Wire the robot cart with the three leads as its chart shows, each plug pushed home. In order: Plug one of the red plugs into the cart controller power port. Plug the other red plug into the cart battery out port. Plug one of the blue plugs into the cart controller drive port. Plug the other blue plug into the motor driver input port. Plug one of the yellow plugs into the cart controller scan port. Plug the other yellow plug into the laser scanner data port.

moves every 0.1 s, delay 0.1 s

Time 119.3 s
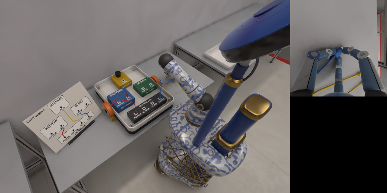C550 R565766534532579552594470488019t500483646i516509647m484510647e531655449

Ri496497500
Rt500497500i495498500m499499499
Ri495498500
Ri495498500
Ri495497500
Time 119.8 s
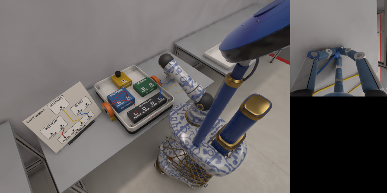C550 R565766534532579552594470488015t500483646i510506647m484510647e531655450

Rt500499501i499499500
Rt500502499i495497497m505497498
Rt500505498i493496495m507495497
hold
Rm506496497
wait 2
R500500500
R500498500
R500494500m507495496
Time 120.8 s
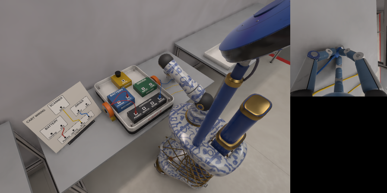C550 R565766534532579552594469488012t500484646i508504646m486509646e531655449

R498488499499499499500t500506498m508494496
R494481495497495497500t500507497m509493495e503483491
R489475491495491494500t500508497i497498499m509492495e503478486
R484472486493487490500t500509496m510491494e506473483
R479470481490482487500i496497498m511490493e509469480
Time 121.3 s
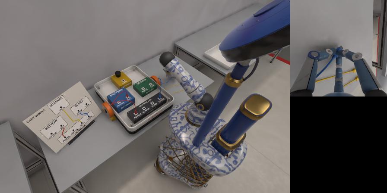C550 R562758532532579552593465496008t500484646i504502644m487509646e532648446

R472467476487476484500t500510495i495497497m512489492
R467466472484472482500t500511494i494496496m513488491
R465467470483470480500t500512494i493496496m514487491
R464470469483469480500t500513494m515486490
R463473469483469480500t500513493i493496495m515485489
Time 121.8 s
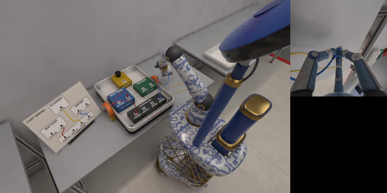C550 R548741518534581548570444544007t500485645i503502644m487509646e539631434

R464477469482469481500t499514493i492495495m516485488
R464481469482468481500t499515492i492495494m517484487
R463483469482468481500
R463487469482469482500t499515492i493496496m517484487
R463490470481469482500
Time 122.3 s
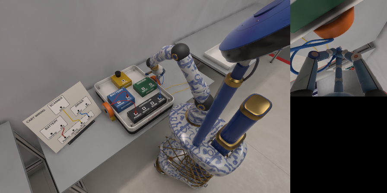C550 R529729501536582544510450586006t500485646i502501643m487508646e544623427

R464493470481468483500
R464496469481468484500t499516491i495497496m517483486
R465497470482469484500
R466498471483470485500t499516491i496497497m517482486
R467499472483470486500
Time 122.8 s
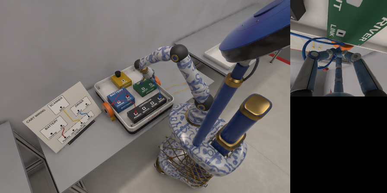C550 R510726485538584538447486584006t500485646i501501643m487508646e541624426

R468499472483471487500t500514493i487493490m519489488
R472499476485475488500
R478499481488480491500
R485500488492487494500
R492500493495492497500t500512494i492495494m515489491
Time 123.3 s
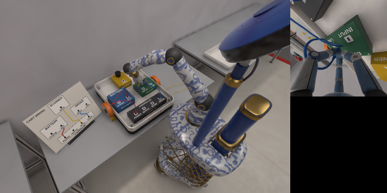C550 R495725471540585534415521548004t500485646i500500642m488509645e535629426

R497500496t500509495i494497496m512491493
R499499499499499500500
Rt500510496
hold
hold
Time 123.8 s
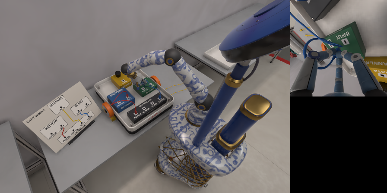C550 R492725469540585533412526540005t500485645i500500642m488510646e534630426

hold
R499504498499500502500
R498509497498501503500
R498511497497501504500
R498512497497501505500
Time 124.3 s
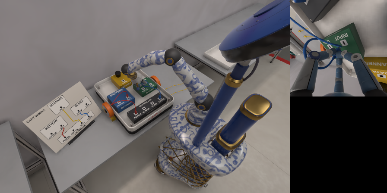C550 R492727468539587532412524541005t500485646i500500642m488510646e534630426

R499510498
R500507500499500501500
R500505502
R501505502
R501504501t500506497i498499500m507492496
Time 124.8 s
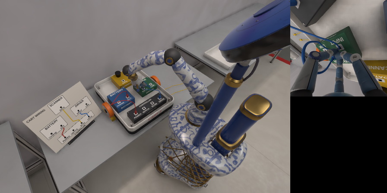C550 R491732468535589529411522541002t500488645i497498640m492508644e534631428

R500503500t500508496i496498498m509491494
R500502500t500501502i506503507m499497502
R500502500i505503507
Rt500503501m500497502
Rt500507499i502501503m504496500
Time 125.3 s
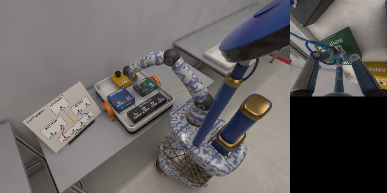C550 R491733468535589529411522541003t500487647i498499643m490508647e534632428

Rt500507499i500500501m505496499
Rt500508499m507495499
Rt500509498m507495498
Rt500509498m508494498
Rt500510497m509493497
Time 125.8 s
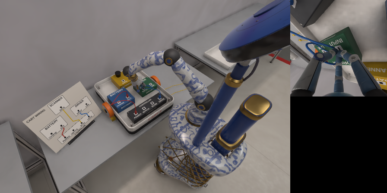C550 R491733468535589529411522541000t500490649i501502647m490507649e534632428

Rt500508497m509494497
R500497500t500513493i490492493m515491491
R499493499t500518490i483488488m522487485
R498486499t500514492i487490490m518490487
R497477499t500499496i502499496m504498493
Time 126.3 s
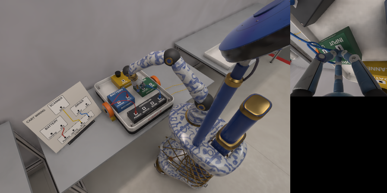C550 R491732468535589529411522541000t500493649i501503648m491504650e534631428

R496470501t500483499i518508499m490507497
R496466503t500482499i522511500m486509498
R497471504t500485500
R498481503t500493499
R499490502
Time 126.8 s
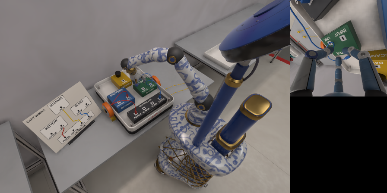C550 R489717469535589529411521540030t500476647i519511646m480511646e538627426

hold
R500498500
hold
hold
hold
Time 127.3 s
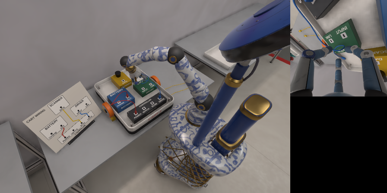C550 R489715469535589529411522540037t500473646i523514647m477513647e538627426

hold
R500499502499497500500t500501500i498499499m503499499
R500498505497494499500t500505499i493496498m507496498
R499497509495487499500t500502499i497498499m503499499
R498496514493481499500t500499501i501500501m499501501
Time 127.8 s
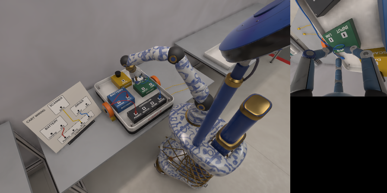C550 R489714470534590528409524534031t500476646i520512646m480511646e538627426

R497494518491474498500t500498501
R497492521490470498500
R497492524490466498500
R497492526490463498500
R498494525491463498500m499500500
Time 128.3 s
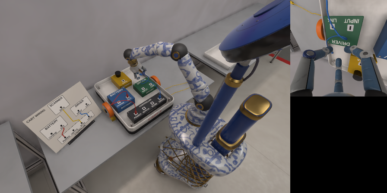C550 R487711481522594528407528479035t500474647i522513647m478513647e543626432

R499496524492463498500
R501500524493462498500
R503503526494461499500
R505506526495462499500
R506507524497463499500
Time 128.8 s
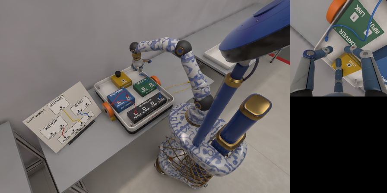C550 R486711494507597525444524420035t500474647i522513647m477513647e550627441

R506508524498462499500
R507509525499461499500e521508522
R507510525500462500500
R506510523501462500500
R505512520502461500500
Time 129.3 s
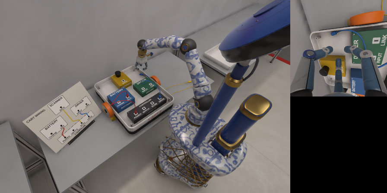C550 R489715507492597522509523403035t500474647i522513647m477513647e560631452

R505515517503460500500
R504518512504461501500
R503520507505464501500
R501519504505470501500
R501517502504475501500
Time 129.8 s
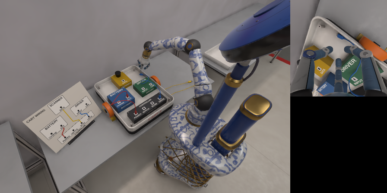C550 R490724514477596518569529433035t500474647i522513647m477513647e570637462

R501511501503483501500
R501507499502491501500e509506507
R500503499501496501500
hold
hold
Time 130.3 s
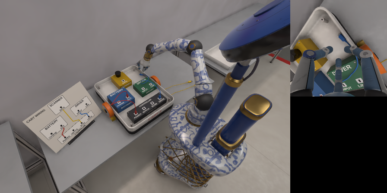C550 R490729514472595517581532451035t500474647i522513647m477513647e575641466

hold
hold
R502501499499505499500t500503500i497499500m503499500
R504502498498513497500t500505500i495497500m505497500
R507504496497521495500t500505500
R509505495496528494500t500502499i498499499m503499499
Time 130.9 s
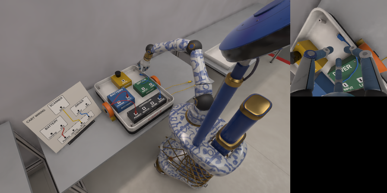C550 R491729514475595517577530444031t500477647i520512647m479512647e573641465

R511505495495531493500t500507497i491495496m509495496
R511505495495531493500t500502500i497498499m504498499
R511505496496531492500t500507498i490494496m509494496
R510505495495531492500t500511496i486492493m513492493
R510507495495530493500t500498501i504502502m496502502
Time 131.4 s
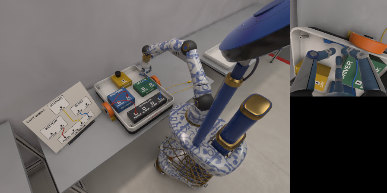C550 R498732512497599517539517409015t500483645i513507645m487507645e564639461

R509508496496527494500i508505504
R506510497498517495500
R502512499499507498500
R501512500499502499500
R501510500
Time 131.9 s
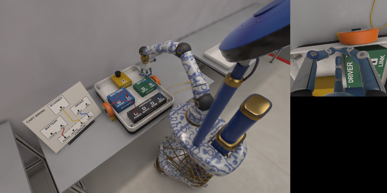C550 R502737510511599509503509400021t500481646i516509646m484509646e557643461

R500507500
R500504500
hold
R500504500i501501501
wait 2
R499504501
R498503501t500502500i499500501m502499500
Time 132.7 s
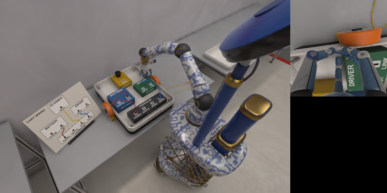C550 R502740510511599509503509400021t500481646i516509646m484509647e556644462

Rt500504500i497498501m504498500
hold
Rt500504500i496498500m505498500
Rt500504500i496498500m505498500
Rt500504500i496498500m505497500
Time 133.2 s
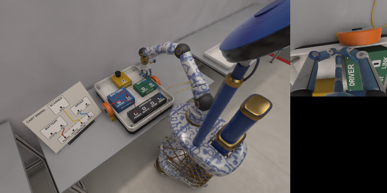C550 R501740510511599509503508400015t500485646i515508646m487507647e556645462

Rt500504500i496498500m505497500
Rt500504500i496498500m505497500
Rt500504500i495498500m505497499
Rt500504500i495498500m506497499
Rt500505500i495498500m507497499
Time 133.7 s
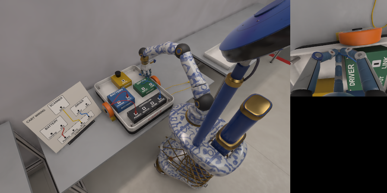C550 R501739510511599509503509400005t500490647i512506647m492504648e556645462

Rt500505500i499500500m507496499
Rt500506499m507496498
Rt500507499m504498497
Rt500503498i494498498m508495496
Rt500506496i490495495m512492492
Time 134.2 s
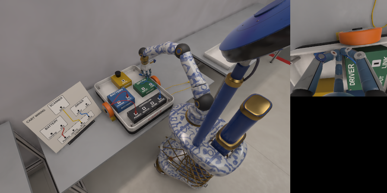C550 R501739510511599509503509400001t500495647i512506647m494504649e556645462

Rt500509495i485492493m517489490
Rt500510494i485493492m517489489
Ri487493493
Rt500509495
hold
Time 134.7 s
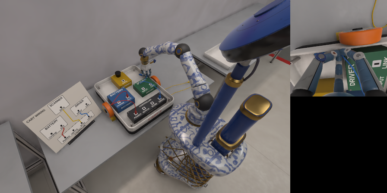C550 R501740510511599509503509400000t500496646i509505646m494504649e556645462

hold
R499502500
R499500500
R498495500
R497488499
R495481498
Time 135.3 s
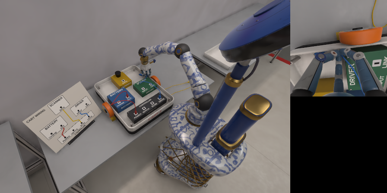C550 R501739510511599509503508400000t500496646i509505646m494504649e556645462

R495475499
R496470500
R497467500
R499466502
R502466503
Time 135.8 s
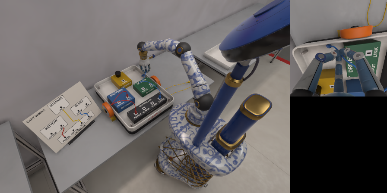C550 R499725510511599509503509400000t500496646i509504646m494504649e556640459

R503466504
R503468503
R502477502
R502485502
R501493501
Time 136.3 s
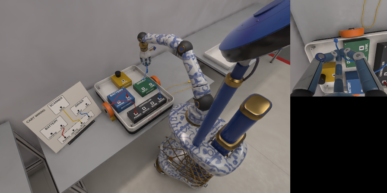C550 R500709511511599509503509400000t500496646i509504646m494504649e557637456

R500497501
hold
hold
hold
hold
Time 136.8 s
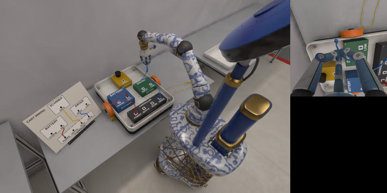C550 R500707512511599509503508400000t500496646i509504646m494504649e557637456

hold
hold
hold
hold
hold
